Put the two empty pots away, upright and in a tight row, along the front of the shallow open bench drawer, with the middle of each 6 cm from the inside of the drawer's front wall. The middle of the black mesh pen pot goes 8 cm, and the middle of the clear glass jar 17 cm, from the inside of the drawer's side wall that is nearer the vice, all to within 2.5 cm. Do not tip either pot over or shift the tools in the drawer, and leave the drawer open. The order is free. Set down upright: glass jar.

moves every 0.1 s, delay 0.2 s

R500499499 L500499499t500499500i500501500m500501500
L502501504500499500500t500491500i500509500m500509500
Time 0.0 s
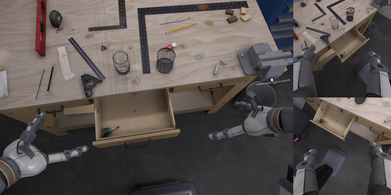C570 R562648289462590521574516565126t500425646i512574647m488574647e583603253 L441636277532573561584508446126t500575645i512426647m488426647e438601223

L505503511500498500500t500488500i500512500m500512500
L510508523499496500500t500489500i500511500m500511500
L514512535498493500500t500492500i500510500m500510500
L518516544498491499500t500493500i500504500m500504500
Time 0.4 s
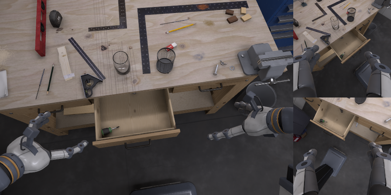C570 R562648289462590521574516565126t500425646i512574647m488574647e583603253 L442637280531573561585508448112t500565646i512436647m488436647e439602225

L519517547498489499500i500504500m500504500
L520517548497487499500t500499501i500505500m500505500
L520517549497486500500t500502500i500502500m500502500
L520517549497486500500t500497500i500504500m500504500
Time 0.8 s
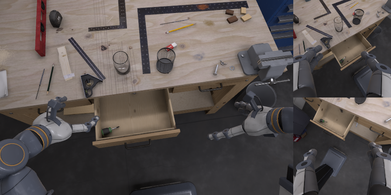C570 R562648289462590521574516565126t500425646i512574647m488574647e583603253 L449644298524575562591505459097t500557646i512443647m488443647e446606238

L520517549497486499500t500486500i500510500m500510500
L520517549497485499500t500498500i500501500m500501500
L519517549498485499500t500503499i500496500m500496500
L520517549498486500500t500507499
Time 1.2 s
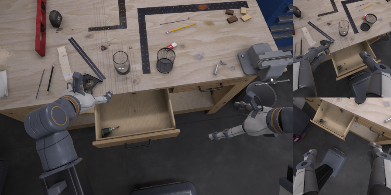C570 R562648289462590521574516565126t500425646i512574647m488574647e583603253 L457652318513578561597502477083t500551646i512450647m488450647e457609256

L519517548497487500500
L519517549497487499500
L519518549498488499500
L518520546499490500500
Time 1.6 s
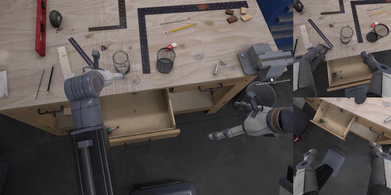C570 R562648289462590521574516565126t500425646i512574647m488574647e583603253 L464659339502581559600501496095t500557646i512445647m488445647e468614276

L516522543499493500500
L512522533499496500500
L507519521
L502513508
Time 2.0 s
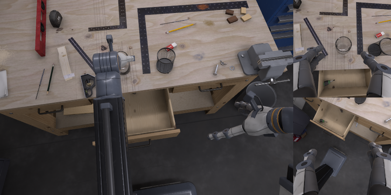C570 R562648289462590521574516565126t500425646i512574647m488574647e583603253 L471669358495582557600500509095t500557646i512445647m488445647e477620296

hold
hold
L500498499
hold
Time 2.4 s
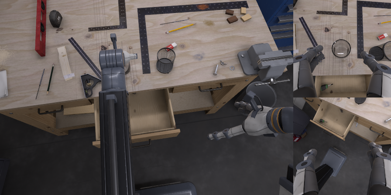C570 R562648289462590521574516565126t500425646i512574647m488574647e583603253 L472673362494582557600500509095t500557646i512445647m488445647e479625302

L500498499
L500497498
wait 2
L500499500t500498500
L500504501i500501500m500501500
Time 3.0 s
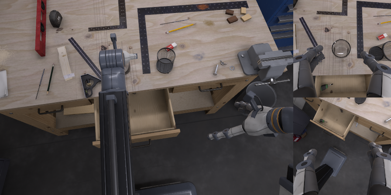C570 R562648289462590521574516565126t500425646i512574647m488574647e583603253 L472673361494582557600500509095t500557646i512445647m488445647e479625302

L500511503
L499521506
L498530509
L498533511
